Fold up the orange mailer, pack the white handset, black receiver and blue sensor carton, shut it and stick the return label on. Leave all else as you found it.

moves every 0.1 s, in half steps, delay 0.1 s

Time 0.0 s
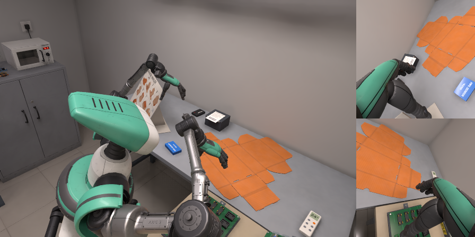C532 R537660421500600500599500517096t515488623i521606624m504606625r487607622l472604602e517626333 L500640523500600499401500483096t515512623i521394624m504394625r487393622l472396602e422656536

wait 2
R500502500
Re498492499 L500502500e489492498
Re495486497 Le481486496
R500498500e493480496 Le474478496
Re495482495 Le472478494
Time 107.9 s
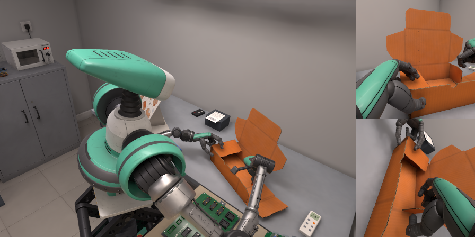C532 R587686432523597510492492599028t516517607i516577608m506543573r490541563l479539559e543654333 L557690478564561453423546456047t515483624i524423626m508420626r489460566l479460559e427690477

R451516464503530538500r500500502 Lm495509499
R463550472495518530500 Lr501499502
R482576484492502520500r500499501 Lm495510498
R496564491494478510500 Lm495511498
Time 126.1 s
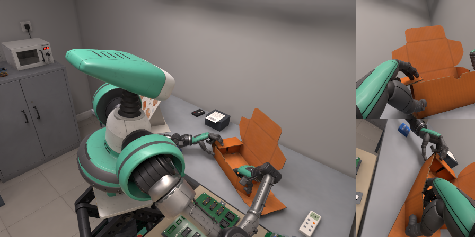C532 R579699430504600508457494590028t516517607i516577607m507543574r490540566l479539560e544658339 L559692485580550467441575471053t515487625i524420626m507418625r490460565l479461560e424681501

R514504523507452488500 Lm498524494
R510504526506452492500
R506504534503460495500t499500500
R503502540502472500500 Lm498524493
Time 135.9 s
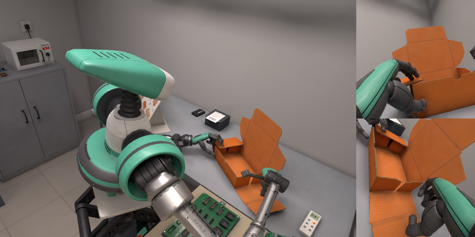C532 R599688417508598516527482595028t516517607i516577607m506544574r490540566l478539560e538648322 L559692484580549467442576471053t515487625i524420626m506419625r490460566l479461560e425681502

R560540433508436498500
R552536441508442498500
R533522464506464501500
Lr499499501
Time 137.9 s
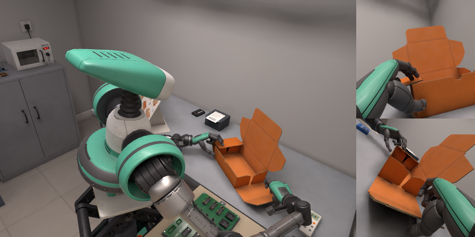C532 R605697419497588546487454588028t516517607i516577607m506544574r490540566l478539560e541660337 L559692484580549467442576471053t515487625i524420626m506419625r490460566l479461560e425681501

R472434539492500494500
R471438544488500491500
R469446550479502490500
R469454559473502492500t501500499
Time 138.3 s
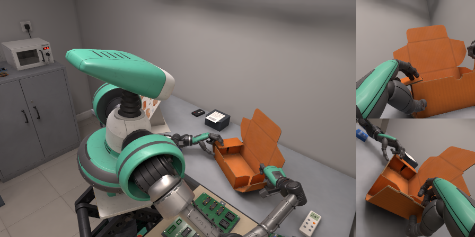C532 R599685427502591542484459590028t515517607i516577607m506544574r490540567l478539560e541657334 L559692484580549467442576470053t515487625i524420626m507419625r490460567l479461560e425681502

R468464567470504493500
R468474575470504495500r499501499
R471486579474504496500 Lm498528492r500500499
R477492569479502499500t501501499
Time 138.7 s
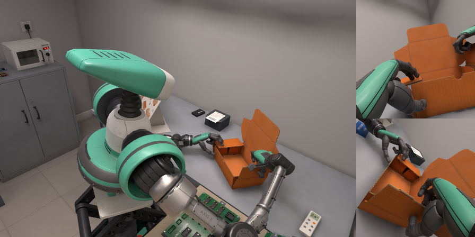C532 R592678439507597522485480597029t516516607i516577607m506544574r490541566l478539560e547652338 L559692484580549466442576470053t515487625i524420626m507419625r490460567l479461560e425681502

R499496506r500499500e512484509
R521490442
R534470402501506496500t502504498 Lm497527492
R536450399503508493500t500498502i499503503
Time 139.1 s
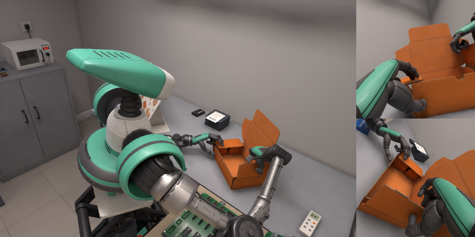C532 R593676436508599515485487598028t517517606i516577607m506544574r490540566l478539560e550649341 L559692484580549466442576470053t515487625i524420626m509419625r490460566l479461560e425681502

R536464399509502494500t500491510i499509511
R537492395516494498500t499487516i500511517 Lm496528492
R538512389520490499500t499484515i500515514
R536516389521490501500t499482509i500513507
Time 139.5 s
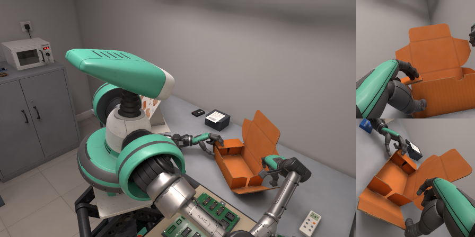C532 R599670416512597522485480597043t517508619i515588622m506544574r490540566l478539560e544645327 L559692484580549466441575471053t515487625i524420626m508419625r490460566l479461560e425681502

R534530398521490501500t500484502i500511501e471494462
R531548413519488504500t500489499i500510498
R524578445518488506500t499494498
R516596480514490509500t499497499
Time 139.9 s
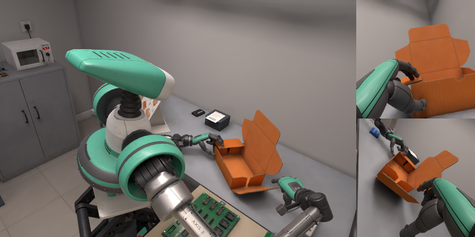C532 R605677396509592537478465591069t516490623i515603624m506544574r490540566l478539560e537644318 L559692484580549466441576471053t515487625i524420626m507419625r490460566l479461560e425681503

R506576501
R503534505
hold
hold
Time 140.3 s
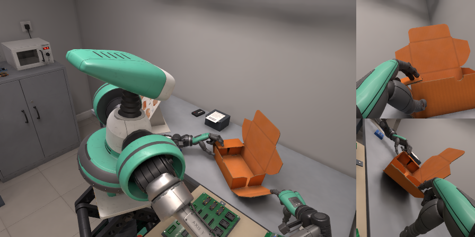C532 R605688395504590542476460588072t515487623i515606623m506544574r490540566l478539560e537650322 L559692484580549466442576471053t515487625i524420626m507419625r490460566l479461560e425681503

Lm497528491
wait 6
Ri501500500m500500501
Ri503500500m500501511
Ri506500501m499510532
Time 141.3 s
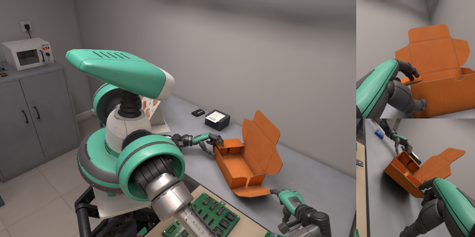C532 R605688396504591542476460589072t515487623i515605623m506544574r490540566l478539560e537650322 L559692484580549466442576471053t515487625i524420626m506419625r490460566l479461560e425681503

Ri507501501m499538547
Ri506500501m501559539
Rm501546519
Rm502529503 Lm498528492
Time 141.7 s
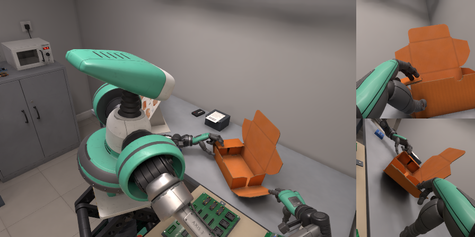C532 R605688396505591542476460589087t515487623i522607624m505573622r490540566l478539560e537650322 L559692484580549466442576471053t515487625i524420626m506419625r490460566l479461560e425681503

Ri501491503m502529498
Ri500488505m502531497
Ri500484506m502533495
Ri500481508m502531493
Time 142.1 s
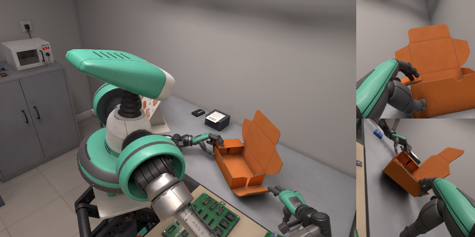C532 R606688395505591542477460589096t515487623i524619618m506592627r490540566l478539560e537650322 L559692484580549466442576471053t515487625i524420626m506419625r490460566l479461560e425681503

Ri500476510m502531492
Ri500474510m502532490
Ri499470512m503532489
Ri499466512m503533488
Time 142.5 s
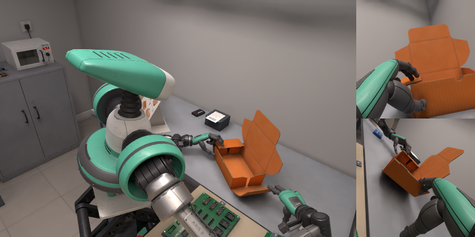C532 R606688396504591542478460589096t515488623i525622617m506598628r490540566l478539560e537650322 L559692484580549466442576471053t515487625i524420626m506419625r490460566l479461560e425681503

Ri499464512m503535487 Lm498527492
Ri499462513m503536486
Rm503537485
Ri498462512
Ri498465510
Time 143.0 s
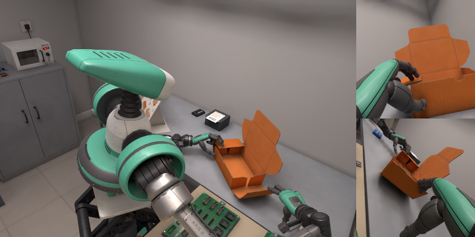C532 R606688395504590542478459589096t515488623i525616620m507600626r490540566l478539560e537650322 L559692484580549466442576471053t515487625i524420626m506419625r490460566l479461560e425681503

Ri498473507m501529488
Ri500511498m499493504
R505502503500498500500i500521496m498481509
Ri500519495m498477510
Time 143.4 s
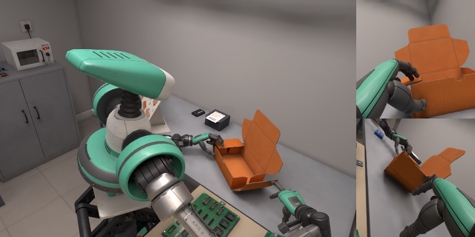C532 R605688396504591542477460589096t515488623i523586629m508633614r490540566l478539560e537650322 L559692484580549466442576471053t515487625i524420626m506419625r490460566l479461560e425681503

Ri500510497m499482506
hold
hold
hold
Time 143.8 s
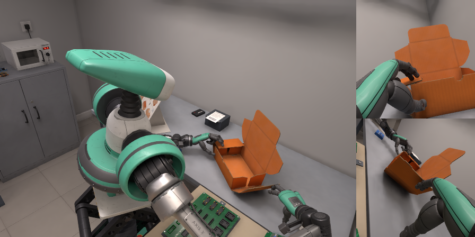C532 R606688396504591542476460588096t515488623i524606624m507608625r490540566l478539560e538650323 L559692484580549466442576471053t515487625i524420626m506419625r490460566l479461560e425681503

Lm498527493
hold
hold
hold
hold
hold
hold
hold
Lm498528492
hold
hold
hold
hold
hold
hold
hold
hold
hold
hold
hold
hold
hold
hold
hold
Lm498528491
hold
hold
hold
hold
hold
hold
hold
hold
hold
hold
hold
hold
hold
hold
Lm498528492
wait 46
Lm499528492
hold
hold
hold
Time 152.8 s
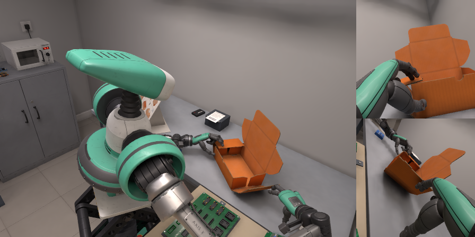C532 R606688396504591542476460588096t515488623i524606624m507607625r490540566l478539560e538650323 L559692484580549466442576471053t515487625i524420626m508419625r490460566l479461560e425681503

hold
hold
Lm496528492
hold
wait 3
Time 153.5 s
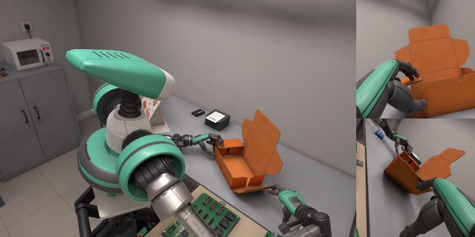C532 R606688396504591542476460588096t515488623i524606624m507607625r490540566l478539560e538650323 L559692484580549466442576471053t515487625i524420626m506419625r490460566l479461560e425681503

hold
hold
hold
hold
hold
hold
Lm498528491
hold
hold
hold
hold
hold
hold
hold
hold
hold
hold
hold
hold
hold
Lm498528492
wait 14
R470496521500510500500t500502501i500499501m500498501
R438490541504516501500t500505501i500495501m500496500e458474442
R439488555507512504500t500507502i500496501m500499500
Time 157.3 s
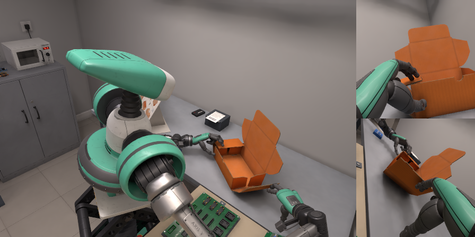C532 R602688398506590542479460589096t515488623i524605624m507605625r490540566l478539560e536650321 L560692484580549466442576471053t515487625i524420626m506419625r490460566l479461560e425681503

R469488561510500508500t500514503i500495502m500496501r500500498l501500498
R491490566511494512500t500519503i500495501m500493501r500500497l501500497
R496492569513492513500t500519502i500495501m500491501 Lm499528491
R491494576518490514500t501523500i500490501m500489500r500500497l501500497
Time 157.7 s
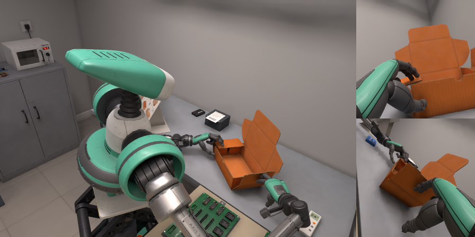C532 R595685410501588548483453586077t515505627i523596627m507599626r490540564l479539558e534650319 L559692484580549466442576471053t515487625i524420626m506419625r490460566l479461560e425681503

R489498585521488518500t501518498i500491500m500491499r500500497
R488506589523488517500t501516497i500491499m500491499l501500498
R489514585524492515500t501512496i500488498m499486498r500500497l500500498
R491526566523496511500t499482499i501502498m500498500r500501504l500500504e499538549
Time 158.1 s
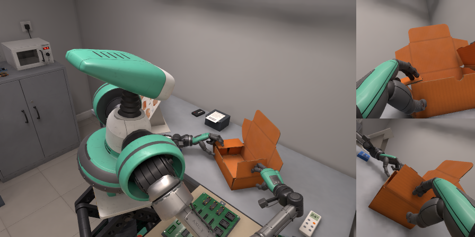C532 R592684426488579560482439577043t516527625i523584627m507587625r490540561l479539555e538659330 L559692484580549466442576471053t515487625i524420626m507419625r490460566l479461560e425681503

R492532545524500507500t499482500i501502498m500498500e492534537
R495536532524502507500t499479500i501511498m500506500
R496538528522502505500t499496500i500502499m500498500r500500502
R499532523t500498500i500501500m500501501
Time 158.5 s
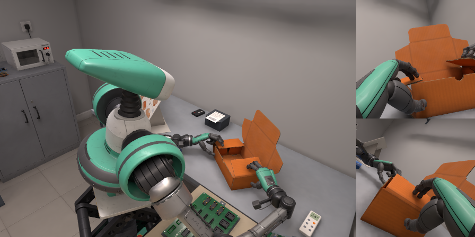C532 R589688435483567573486425565060t515510624i524586625m506584625r490541565l479539559e537666339 L559692484580549466441576471053t515487625i524420626m507419625r490460566l479461560e425681503

R500526516498500499500t500503501i500495501m500500501
R502516510487500499500t500505500i500497501m500499500 Lm497528492
R501510506485500497500t500509500i500496501m500496500r500500499l500500499
R503508503483500498500i499496500r500500498l500500498
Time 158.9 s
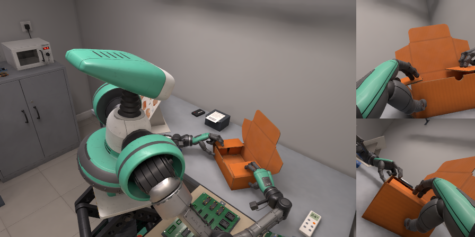C532 R589692438483567572486426566057t515512625i524584625m506585625r490540566l479539559e536669343 L559692484580549466442576471053t515487625i524420626m507419625r490460566l479461560e425681503

R503506503483500496500i499496500m500496500
R503506503485500495500t501506499i500495499m500496499r500500498
R504506501485500497500m500495499l500500499
R504508499485500497500t501505500i500495500
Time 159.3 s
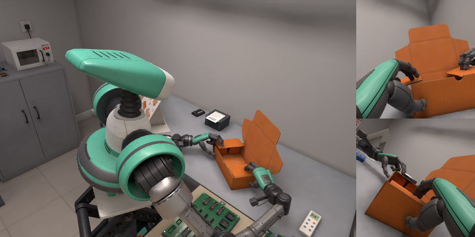C532 R589693438486575565483433573050t515516624i524582625m506582625r490540564l479539557e538666341 L559692484580549466442576471053t515487625i524420626m507419625r490460566l479461560e425681503

R504506499485500497500t500505500i500495500m500495500 Lm497528491
R504506501485500497500i499495500
R504506501483500498500t500504500i500495500m500496500
R504506501483500498500t500505500i500495500m500496500
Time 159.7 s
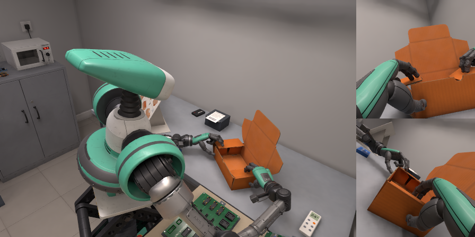C532 R589694437487581557482442579043t515520624i524578625m506578625r490540563l478539557e539664340 L559692484580549466442576471053t515487625i524420626m506419625r490460566l479461560e425681503

R504504501485500497500i500495500m500496500
R504506499487500497500t500505499
R503506497489500496500
R503508497489500498500
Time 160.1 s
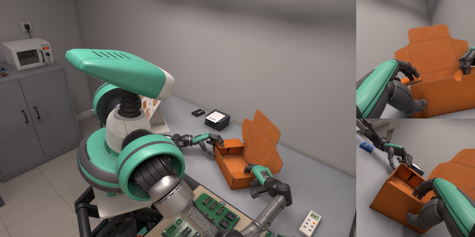C532 R589694436489586549481450584037t515525624i524577625m506577625r490540563l478539557e541661339 L559692484580549466442576471053t515487625i524420626m506419625r490460566l479461560e425681503

R503508497489500498500
hold
hold
R504506499t500502500m500496499r500501499
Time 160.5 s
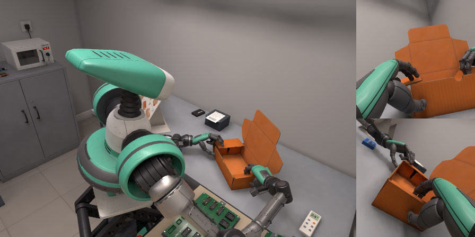C532 R589695435490589545481454587035t515526623i524577625m506577625r490540563l478539557e542660338 L559692484580549466442576471053t515487625i524420626m506419625r490460566l479461560e425681503

Rt500503499i500495499m500495499l501500499
Rt500505499i499493499m500493499
Rt500506499i499492499m500493499r500500499
Rt500506499i499492499m500493498l500501499
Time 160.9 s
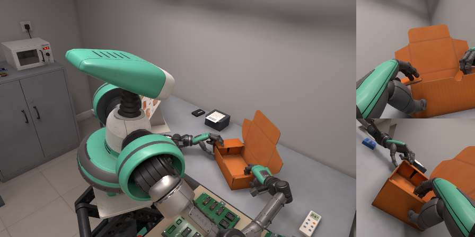C532 R589695435490589544480454587031t515530623i524575625m506575625r490541562l479539556e542660338 L559692484580549466442576471053t515487625i524420626m506419625r490460566l479461560e425681503

Rt501507499i500492499m500492498r500500498
Rt501508498i500491499m500492498l500501499
Rt501509498i500491499m500492499l500500499 Lm499528492
Rt501510497i499491498m500492498
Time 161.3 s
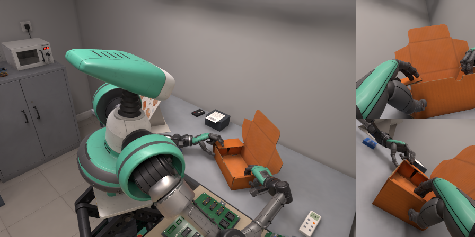C532 R589695435490589544480455587023t516533623i524571625m506571625r490541560l479540555e542660338 L559692484580549466442576471053t515487625i524420626m506419625r490460566l479461560e425681503

Rt501511497i499491498m500492498r500501499l500500499
Rt501513496i499491498m500492498
Rt501513496r500501499
Rt501514495i499493498m499493498l500500499
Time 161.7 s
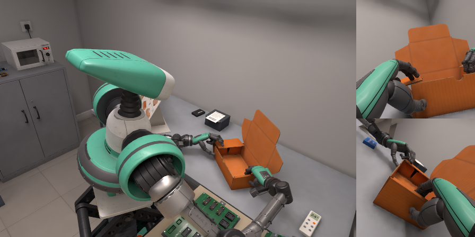C532 R589695435490589544480455587013t516537622i523565624m506565624r490542560l478540554e542660338 L559692484580549466442576471053t515487625i524420626m507419625r490460566l479461560e425681503

Rt502514495i499493498m499494498r500500499
Rt502516494i499492498m499493498
Rt502517494i499491498m500492498r499500498l501501499
Rt502518493i499491498m500492497
Rt503520492i499489497m500490496
Rt503522491i499488497m500489496r500501499l500500499 Lm497527492
Rt503523490i499488496
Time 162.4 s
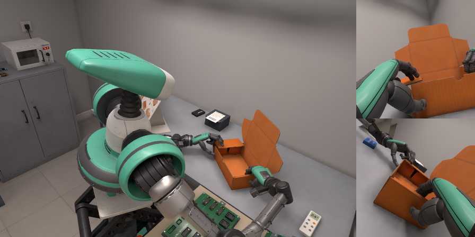C532 R589695435490589544480455587011t515538622i523563625m506564624r490542558l479541552e542660338 L559692484580549466442576471053t515487625i524420626m507419625r490460566l479461560e425681503

Rt503524489i498488496m499489495r500501499
R503504505498500500500
R501514506492500500500
R499524506485500497500
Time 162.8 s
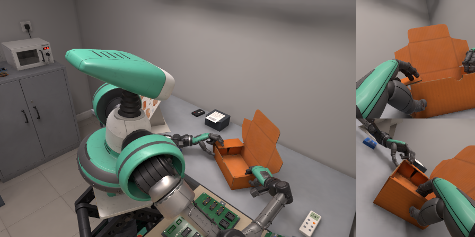C532 R589695435490589544480455587010t515538622i523563625m506563625r490543557l478541552e542660338 L559692484580549466442576471053t515487625i524420626m506419625r490460566l479461560e425681503

R498526509474500496500
R498530511464500494500
R499534513457500494500e527474518
R496538511455500494500t503522490i499486495m500487495r500501500l500501499
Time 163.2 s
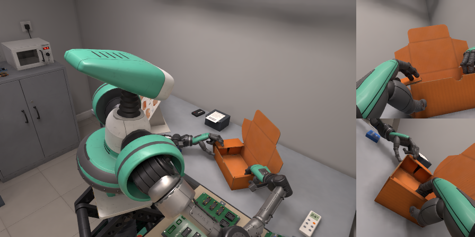C532 R590696435494595531480468593009t515539622i523563625m506564624r490543555l478541551e544657339 L559692484580549466442576471053t515487625i524420626m505419625r490460566l479461560e425681503

R496542511456498496500
R496544511456498498500t502517493i499490497m500490497r500500501 Lm500528492
R497542507463498500500t501507498i499498500m500498500l500499501
R499538502473500500500t500502499i499503501m500503501
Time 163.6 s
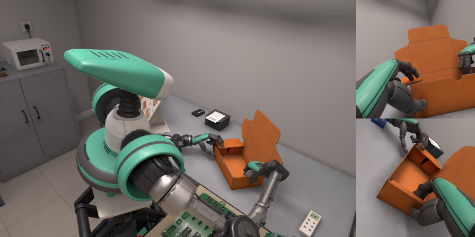C532 R590696436501600507479493598009t515537623i524561624m506561623r490543554l478542551e549652343 L559692484580549466441576471053t515487625i524420626m505418626r490460566l479461560e425681503

R500534500484500502500t501502499i500504501m499504501r500499500 Lm498528491
Rt500503500i500501500m500502501r500498512l502498508
Rt501515496i500494498m500495499l502498506
Rt503526490i499487496m500488496r500499509l501500503 Lm498529491
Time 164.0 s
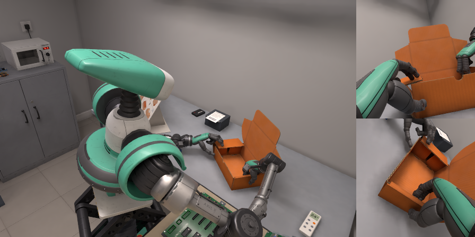C532 R590697436503600496479505598016t515533623i523564625m506564624r490542552l478540553e551650346 L559692484580549466441576471053t515487625i524420626m507418626r490460566l479461560e425681503

Rt504530487i498487496m499488495r499501503l501501498
Rr499501501
R501536498r499501501l501501498
R501542498m500490496l500500498 Lm497529490
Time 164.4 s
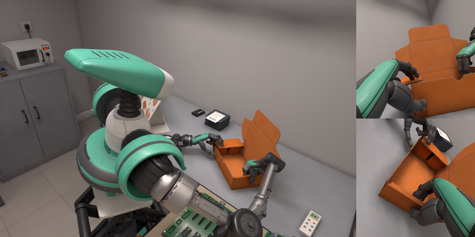C532 R589697436504600496479505598010t515535624i523560624m505560623r490543555l479540555e551650346 L559692484580549466441576471053t515487625i524420626m507418626r490460566l479461560e425681503

R501548498r500500501l500500498
R501552496l500500498
hold
R503552495
Rl500501498
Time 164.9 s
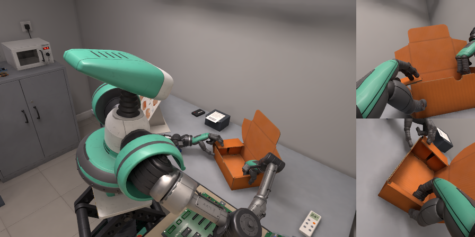C532 R589698436504600496478505598010t515534624i523559624m506560623r490543554l478540553e551650347 L559692484580549466441576471053t515487625i524420626m506418626r490460566l479461560e425681503

R503552493
hold
hold
R503536493 L504524501
R503524493 L504518499m499529489
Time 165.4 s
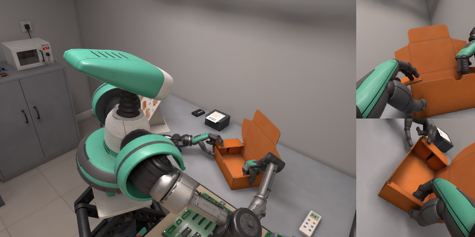C532 R589698436504600496478505597010t515534624i523559624m506559623r490543554l478541551e551650347 L559692484580549466441576471053t515487625i524420626m506418625r490460566l479461560e425681503

R504522491497498507500 L503516493499500515500m499529489
R507522486499496504500 L499516486502500518500
R510522479499494504500 L493514477505502521500
R513522474499494504500 L489514470507502523500m500527491
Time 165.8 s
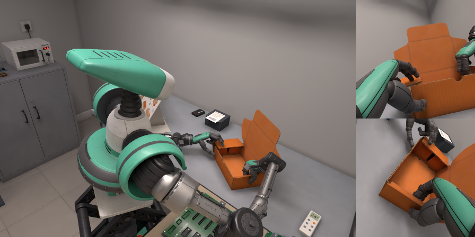C532 R589697436503600495476505597010t515535624i522560624m506560623r490543554l478541551e551650347 L559691483578553467438574472052t515487625i524420626m505421624r490460566l479461560e424682499

R516522472497492505500 L490514465508502525500e494526430
R518522471497492505500 L492514465508500525500m500523493
R518522471497492505500 L494516464508502525500
R516522472499492504500 L495516468508502525500m500519495
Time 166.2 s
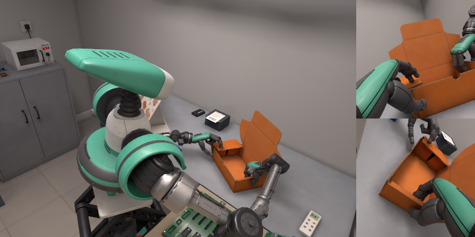C532 R591697433503600495470505595009t515536623i522560624m506560623r490544555l478541551e551650346 L557690478572563470430568476049t515487625i524420626m505426623r490460566l479461560e423687488

R516522472499492504500 L494516466506502525500m500516496
R516522472497492505500 L495514468506502525500m500515497
R514522474497492505500 L497516470504502524500m500512498
R511522479 L499516478503500520500m500511499
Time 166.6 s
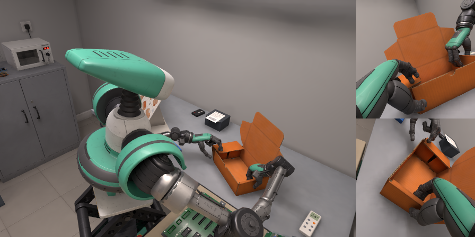C532 R593697429504600496464505593009t515536623i522561624m506560623r490544555l478541551e552649346 L555689473563573474422560481048t515487625i524420626m506428623r490460566l479461560e425689479

Lm500509499
Rt502526488i499487495 Lm500508500
Lm500507500
Lm500506500
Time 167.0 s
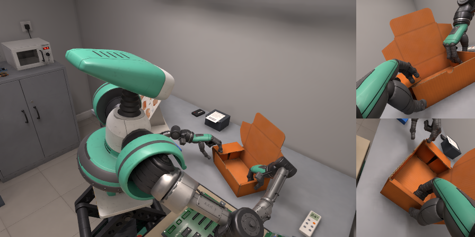C532 R594697428504600496461505592009t516537623i523561624m506560623r490543555l478541551e552649346 L554689471559577476419556481049t515487625i524420626m506427624r490460566l479461560e427690476

Lm500504500
Lm500503500
R506518492497500505500t501514495i499494498m500495498r500500501 Lm500502501
R506510499t500501500i500500501m500499500 Lm499501501
R504506501t500499500i500501500m500501500 Lm499501502
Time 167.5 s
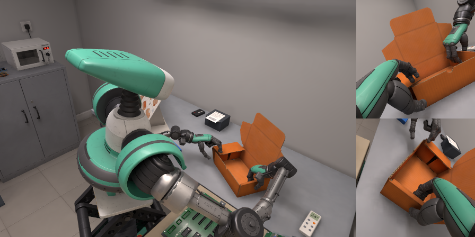C532 R594697428504600496461505592009t516537623i523561624m506560623r490543555l478541551e552649346 L554689471558577476419555481050t515487625i524420626m507425624r490460566l479461560e426690476

Rt500499500i500501500m500502500 Lm499499502
R502506500t500499500i500502500m500502500 L505516495m500498502
Rt500498500i500503500m500503500r500500499 Lm500497502
R502506500498502500500t500492500i500506500m500507501r500498503l500499503 Lm500498502
